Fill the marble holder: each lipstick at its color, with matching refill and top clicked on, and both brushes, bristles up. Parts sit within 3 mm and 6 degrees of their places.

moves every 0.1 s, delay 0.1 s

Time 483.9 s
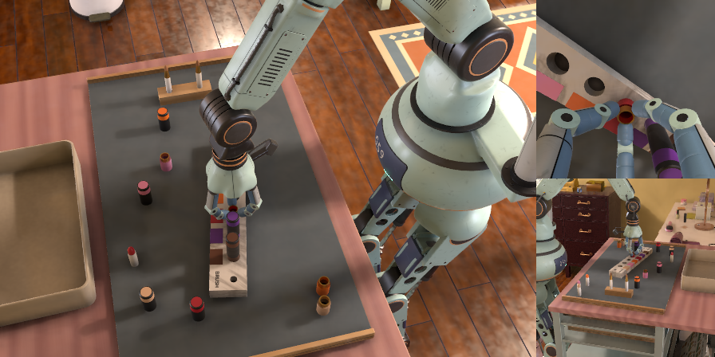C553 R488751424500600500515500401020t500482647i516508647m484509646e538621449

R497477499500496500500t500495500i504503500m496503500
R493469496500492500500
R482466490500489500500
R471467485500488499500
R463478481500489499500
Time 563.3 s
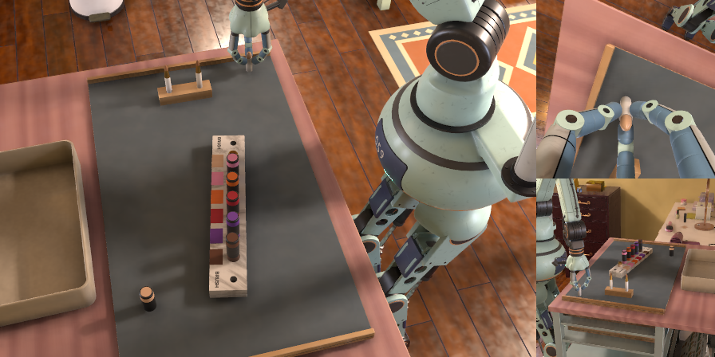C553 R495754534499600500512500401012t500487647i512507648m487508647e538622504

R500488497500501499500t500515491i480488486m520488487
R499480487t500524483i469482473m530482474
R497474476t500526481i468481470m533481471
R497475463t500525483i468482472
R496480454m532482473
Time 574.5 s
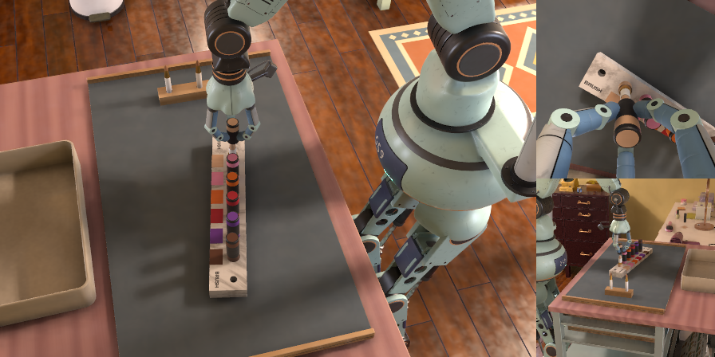C553 R487736458500600500511500401017t500485646i515509646m487508646e548610468

hold
R499505500
R498510500
R499515501
R500517501m531481475
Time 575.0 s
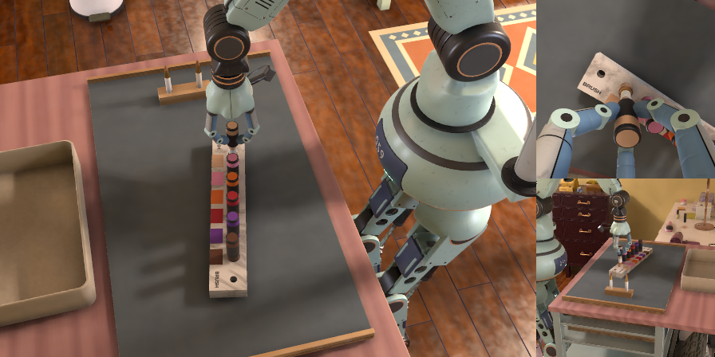C553 R487740458500600500511500401017t500485646i515509646m487508646e545612467

R500518500
R500516500
R500513500
R500510500
hold
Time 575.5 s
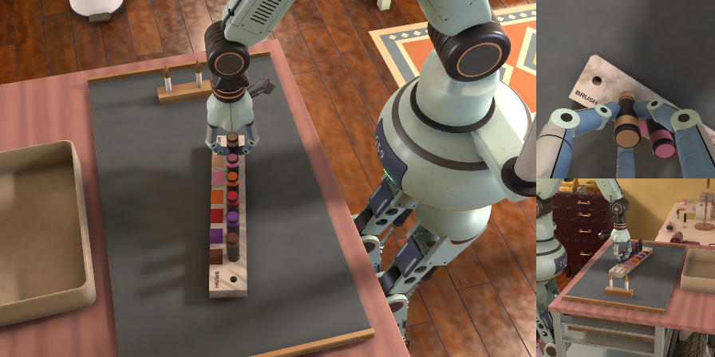C553 R487747458500600500511500401017t500485646i515509646m487508646e540615466

hold
hold
hold
R499508500i468478473
R499515500
R500513500
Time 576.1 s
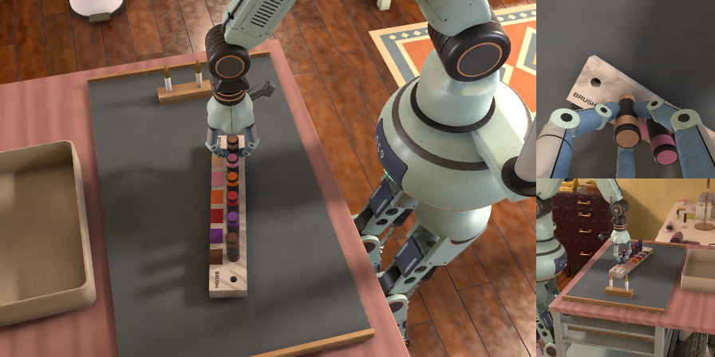C553 R487749458500600500511500401016t500484646i515509646m487508646e538617466

R501511500i468481475m532482474
R501505500
R500500500
R500497500
R500496500
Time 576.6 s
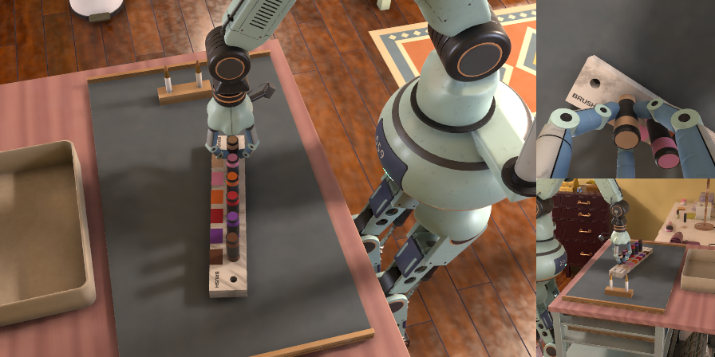C553 R487749458500600500511500401016t500484646i515509646m487508645e539616466

hold
R500498500
hold
hold
R500503500t500520488i474485482m525485482
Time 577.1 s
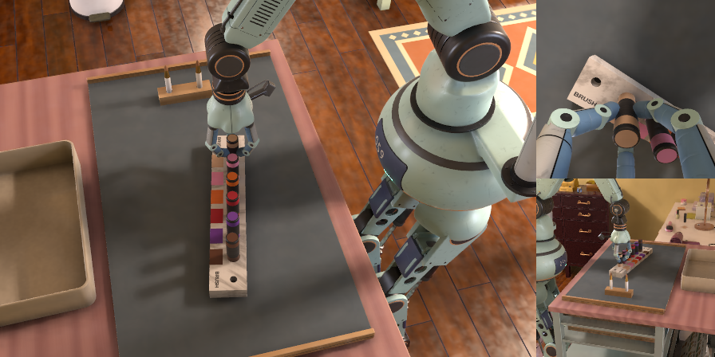C553 R487748458500600500511500401016t500484646i515509646m487508645e540616466

R500505500500501500500t500507497i490494496m509495496
Rt500499500i501500500m499500500
Rt500497500i503501500m498502500
Rt500495500i504502500m496502500
R500500500t500493500i505503500m494504500
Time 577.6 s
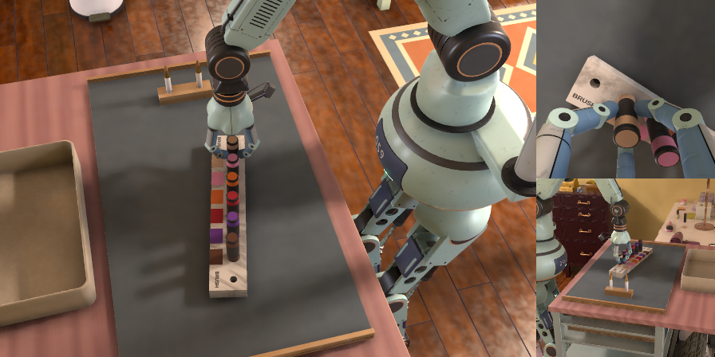C553 R487749458500600500510500401022t500481646i518510646m485509646e539616466

R500495500i505503500m493504500
R500487500i502501500m496502500
R500475500500506500500
R499465502500514500500
R492462511500518500500
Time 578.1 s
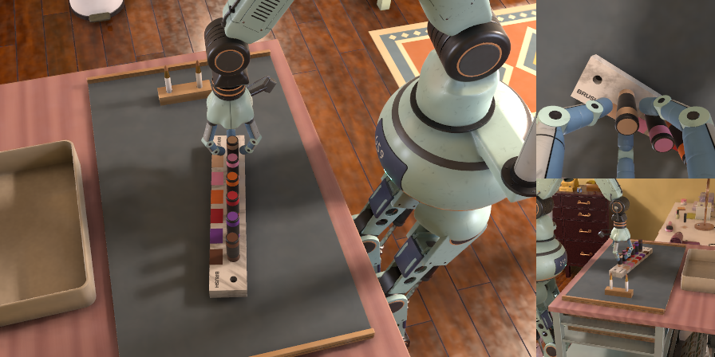C553 R487741459500600500503500400034t500475646i522513646m479512646e545612467

R484466523500518499500
R475475533500518499500
R470484539500518500500
R469491541500518500500
R469494542501518500500
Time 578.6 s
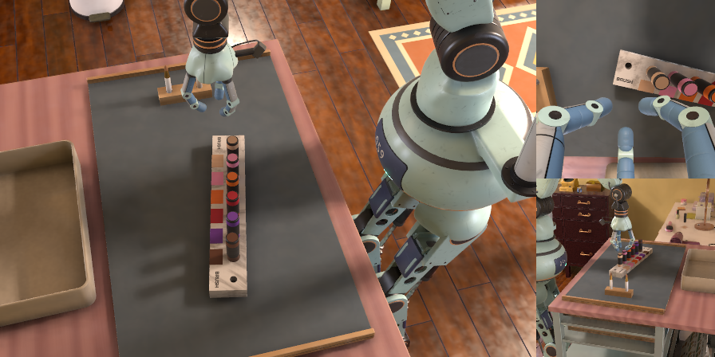C553 R475727474500600499469499405034t500475646i521512646m479512646e544612475

R468497543501518500500
R468500542500518500500
R469504542500518501500
R470507541501517501500
R473512537501518500500
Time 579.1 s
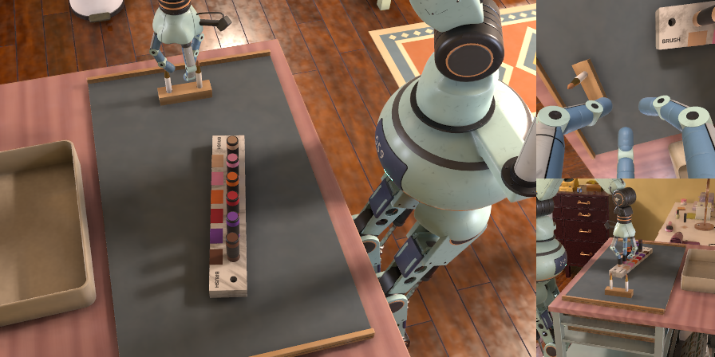C553 R460726496500600499441500419034t500475646i521512646m479512646e534620483

R477515530501517500500
R486515518501510501500
R494513508
R499507503
hold
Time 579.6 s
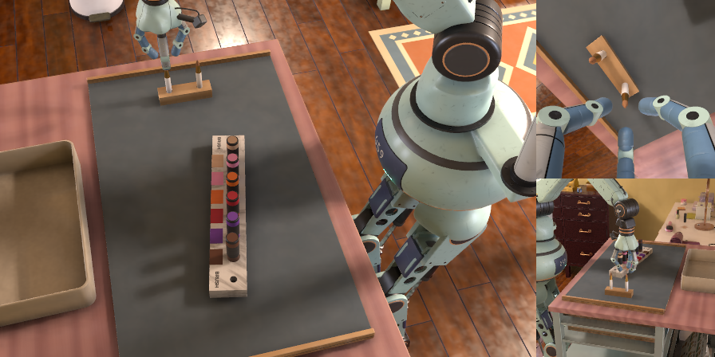C553 R450734509500600500425500434034t500475646i521512646m479512646e525630490

R500500500500500500500
hold
Rt500504500i497498500m503498500
R499502500
R499505500t500504500i496498500
R499510500t500500501i499500500m501500500
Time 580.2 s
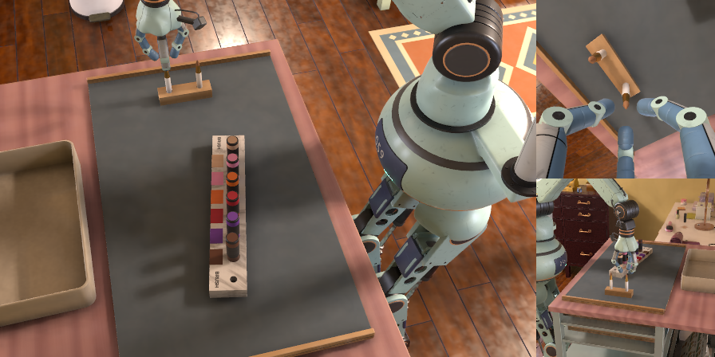C553 R450734509500600500425500434028t500478646i519511646m481511646e525630490

R500515500t500507497i491495496m509495496
R500529500t500502500i499499500m502499500
R500541500t500509496i490494495m510494495
R500538500t500497501i503501502m497502502
R500524500t500506498i492495497m507496497
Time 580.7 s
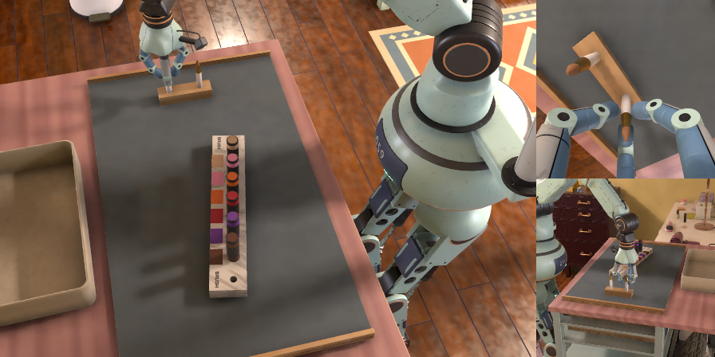C553 R450750509500600500425500434012t500485644i512507643m488507643e519638491

R501512500t500496502i505503503m495503503
Rt500497502
R500500500i506504503m494503503
hold
hold
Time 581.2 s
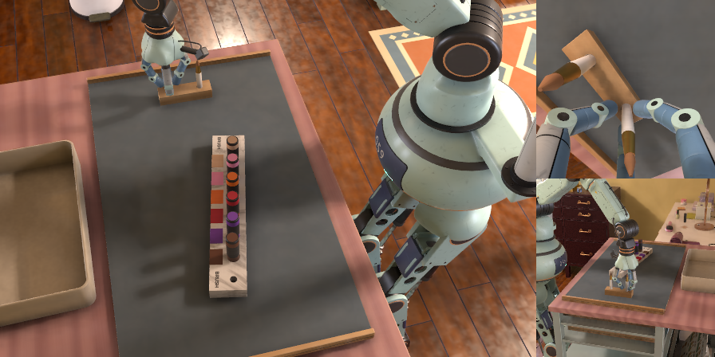C553 R450753509500600500425500434022t500481647i516509646m484510646e518639492

hold
hold
hold
hold
hold
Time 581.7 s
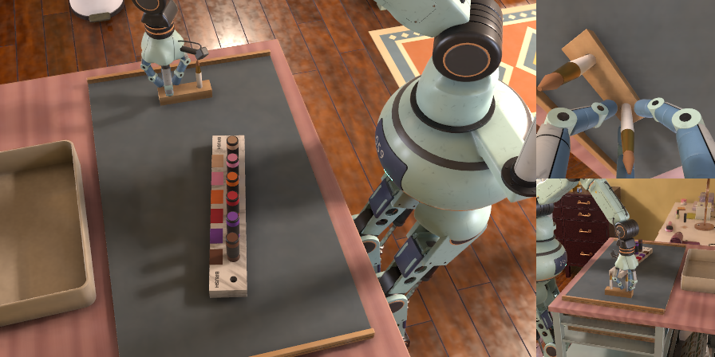C553 R450753509500600500425500434023t500481647i517510647m483510647e518639492

hold
hold
hold
hold
hold
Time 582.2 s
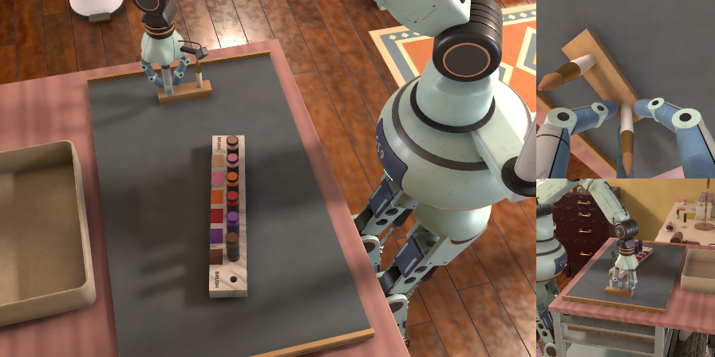C553 R450753509500600500425500434023t500481647i517510647m483510647e518639492

hold
hold
hold
hold
hold
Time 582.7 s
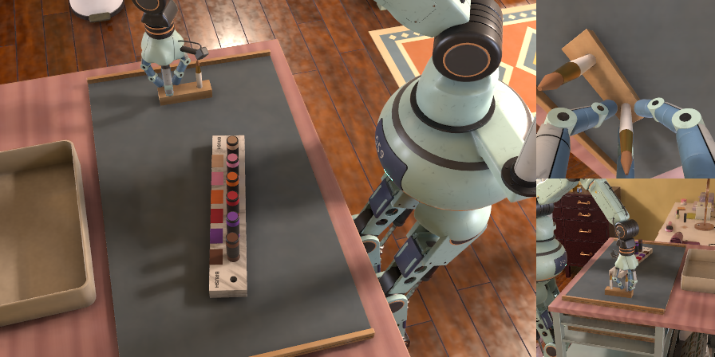C553 R450753509500600500425500434023t500481647i517510647m483510647e518639492

Rt500505500i495497500m504498500
R501500500500501500500
Rt500505500m504498500
R500500500t500505500i495497500m505497500
Rt500505500i495497500
R500499500t500505500i495497500m505497500
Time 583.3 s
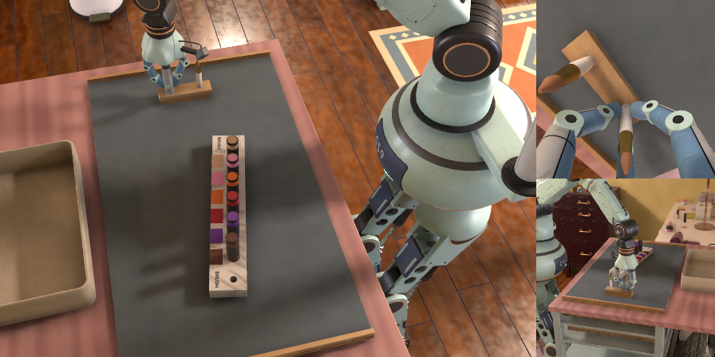C553 R450753509500600500424500435010t500488647i511506647m488507647e518639492

R500494500t500502499i496498498m503498498
R500487500500499500500t500506496i491495494m509495494
R500474500t500510494i486492491m513492491
R501464497t500511494i486492491m514492492
R507465481m514493492
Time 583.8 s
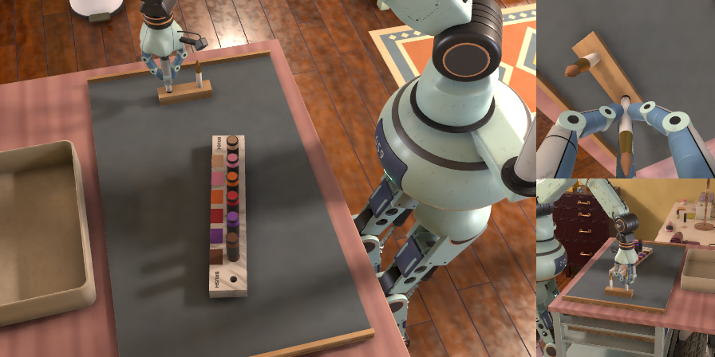C553 R450745509500600500425500434007t500489646i509506647m489506646e520636491

R513474463
R517483452
R517489450
R518492449499501499500
R518493449
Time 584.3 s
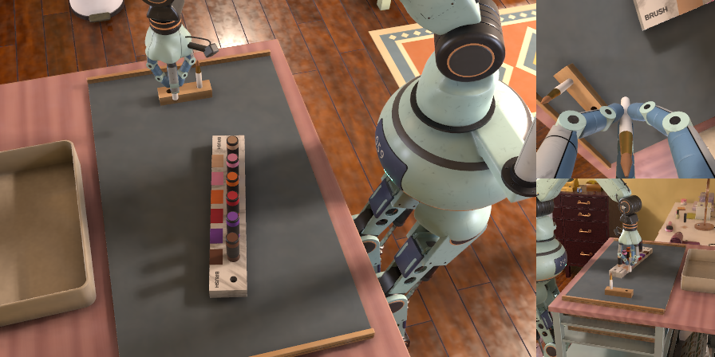C553 R459733484500600500424500435007t500489646i509505647m489506646e531622478

R517493449
R517492449500500500500
R518492449
R518492449
R517492450
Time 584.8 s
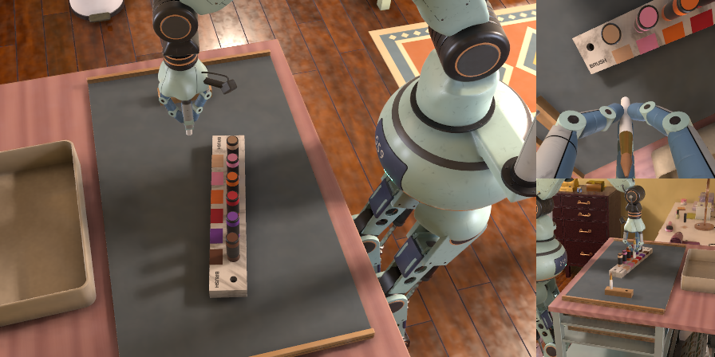C553 R468729456499600500424500435007t500489646i509505647m489506646e539616467

R517492449
R517492450499501499500
R518493449
R517493450
R517492450500500500500
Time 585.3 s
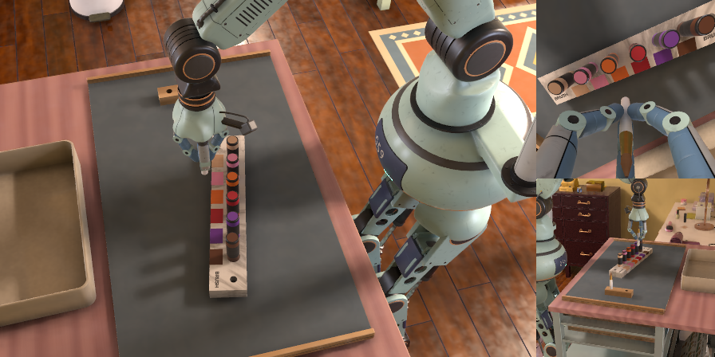C553 R477725428500600500423500436007t500489646i509505647m489506646e545614456

R518492449
R517493450
R517496450
R517503450499501500500
R514519458
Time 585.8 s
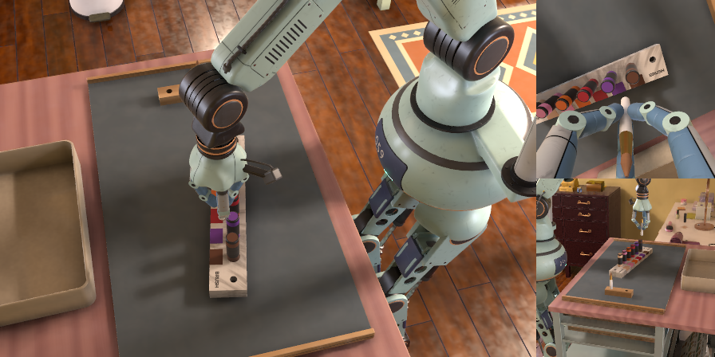C553 R487723400500600500423500436007t500489646i509505647m489506646e548616445

R511534467
R506542479
R503541490
R501530497
R501518499
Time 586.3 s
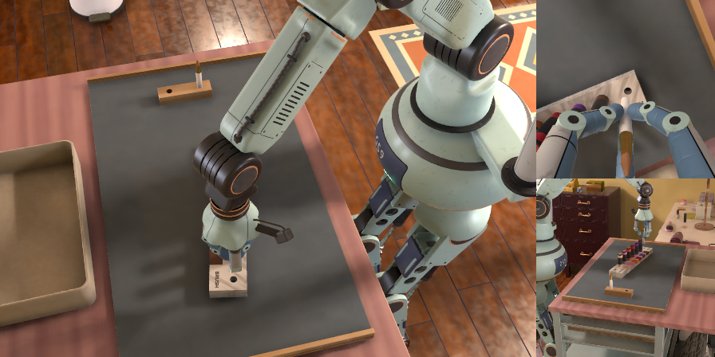C553 R490742390500600500423500436007t500489646i509505647m489506646e542625435

R501508500500500500500
hold
hold
R499503499
R498506498
R498507498
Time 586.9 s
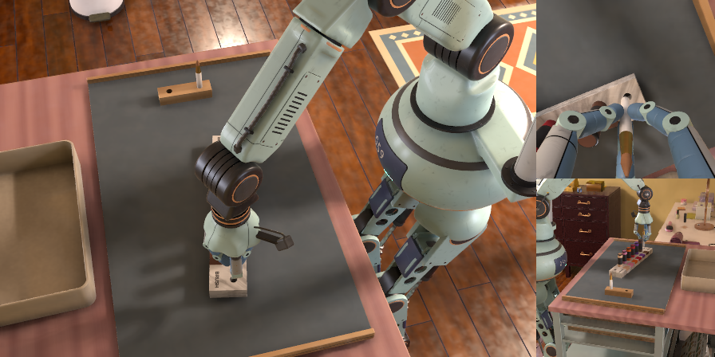C553 R490745389500600500423500436007t500489646i509505647m489506646e541627433

R499505499
R500506500
R500508500
R500509500
R500507500
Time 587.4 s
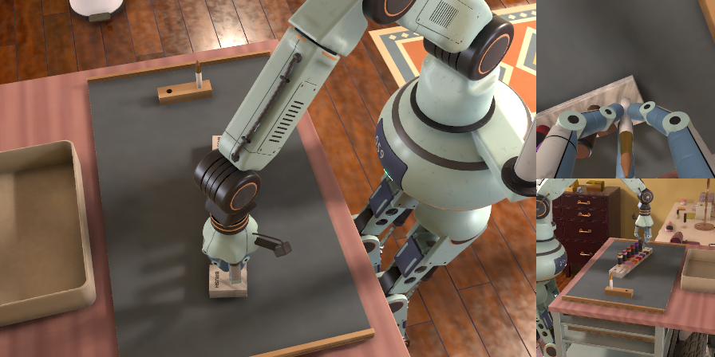C553 R490748389500600500423500436007t500489646i509505647m489506646e540629432

R500505500
R500503500
hold
hold
Rt500508496i490494494m510494495
R500500500500499500500t500503499i496498498m504498498
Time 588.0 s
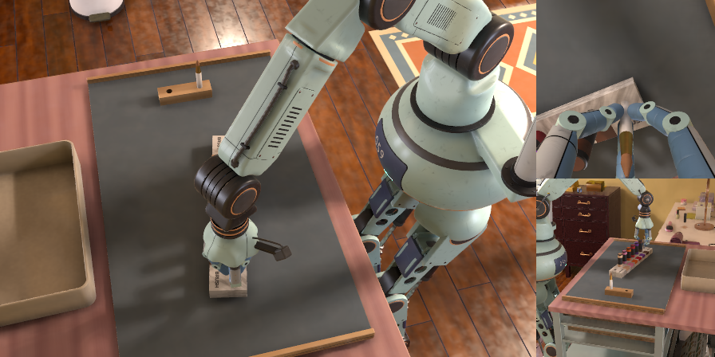C553 R490751389500600500423500436007t500489646i509505647m489506646e539630432

Rt500499500i501501500m499501500
R500499500t500497500i503502500m497502500
R500495500t500495500i504502500m496502500
R500488500500501500500t500492500i507504500m494503500
R500475500t500494500i505503500m497502500
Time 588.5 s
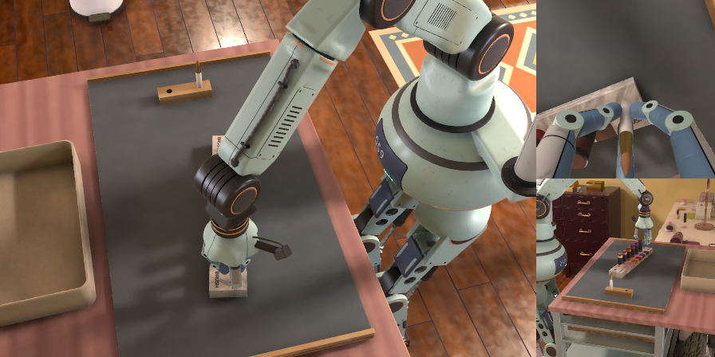C553 R490749389500600500423500436015t500485647i513508647m486508647e540629433

R500463500t500497500
R500454500
R500453504
R496466521
R492483539
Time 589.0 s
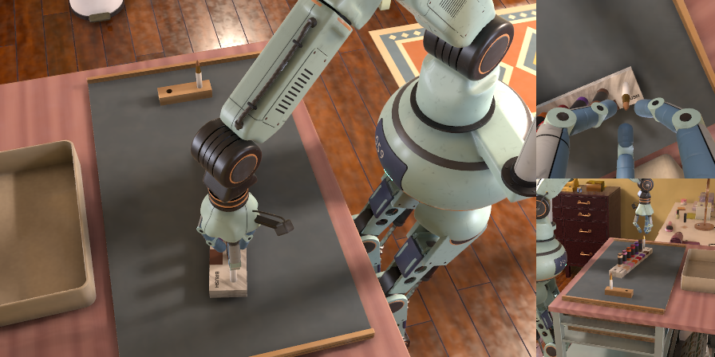C553 R489728390499600500423499436023t500481647i517510647m483510647e547619440

R490494550
R490498552500499500500
R490500552
R490501552
R491501552
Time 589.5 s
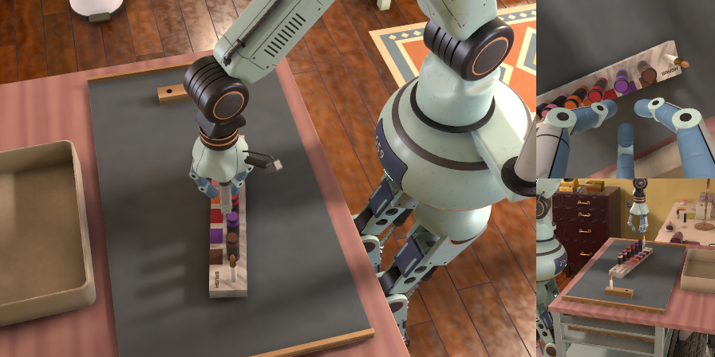C553 R484725418500600499423499436023t500481647i517510647m483510647e548613454

R491501552
R490501551
R490502551
R490502551
R490502551
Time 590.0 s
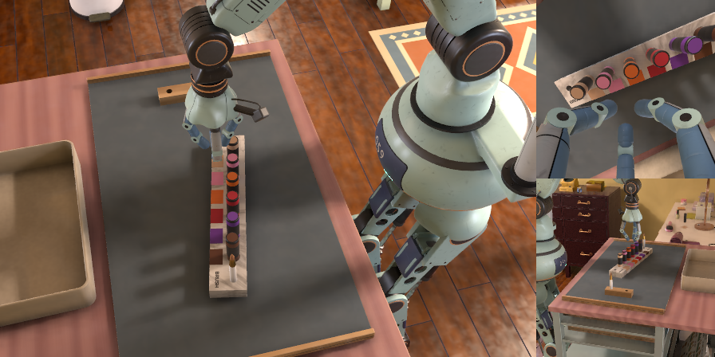C553 R479726446500600499423500436023t500481647i517510647m483510647e547611465

R490502552500499500500
R490502552
R490503552
R490504551
R490504551
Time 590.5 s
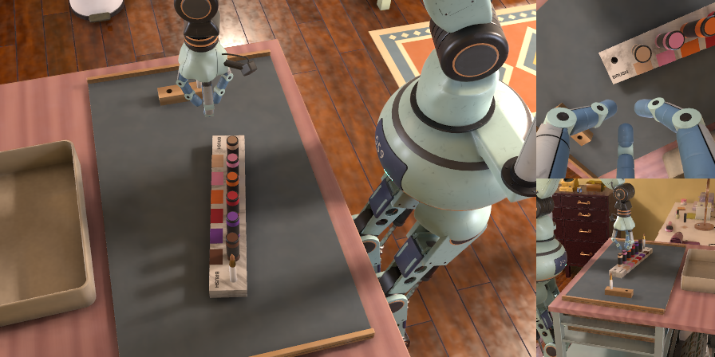C553 R475727472500600499424499435023t500481647i517510647m483510647e544612473

R489504552
R490506551
R490506551
R491507545
R493508539
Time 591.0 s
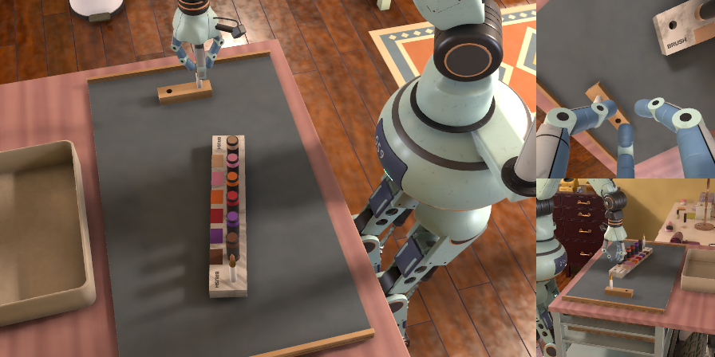C553 R469730503501600499424500435023t500481647i517510647m483510647e537618487

R495509527501499501500
R497508515
R499504506
hold
hold
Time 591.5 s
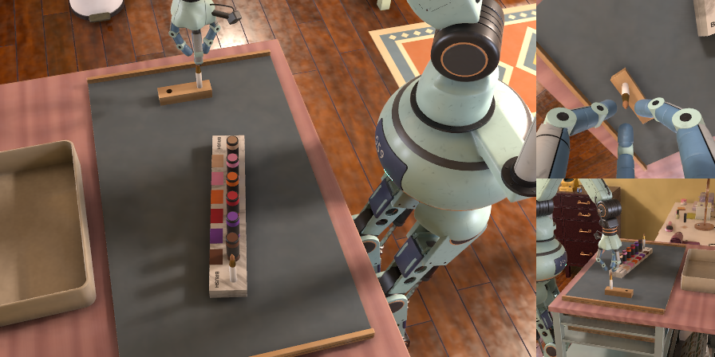C553 R467734514500600500425500434023t500481647i517510647m483510647e535620491

hold
R499503500
R498506500
R499509500
R500514500
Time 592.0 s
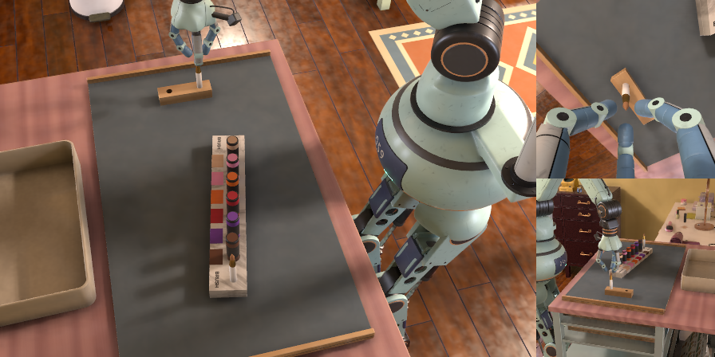C553 R467735514500600500425500434023t500481647i517510647m483510647e534622491

R500529500
R499541500
R499537500
R500524500
R501512500
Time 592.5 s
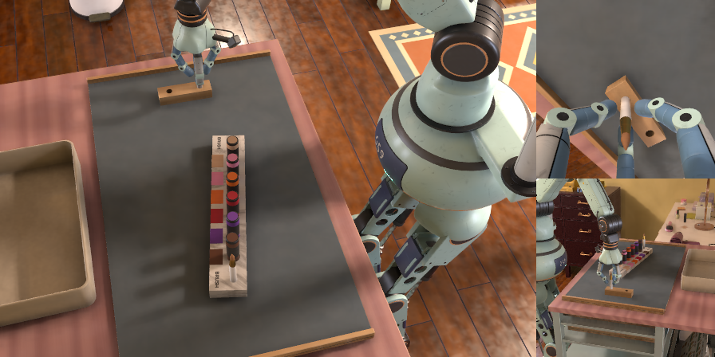C553 R466750514500600500425500434023t500481647i517510647m483510647e527628493

hold
hold
hold
Rt500505500i495497500m504498500
hold
Rt500505500m504498500
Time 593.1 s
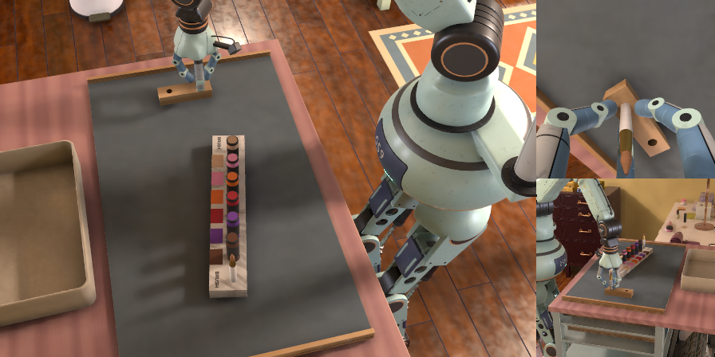C553 R467753513500600500425500434019t500483647i515509647m485509647e526630494

Rt500505500i495497500m504497500
Rt500505500i495497500m504497500
R501499500t500505500i495497500m504497500
R501495500t500501499i497498498m502499499
R500489500500499500500t500505497i492495495m507496496
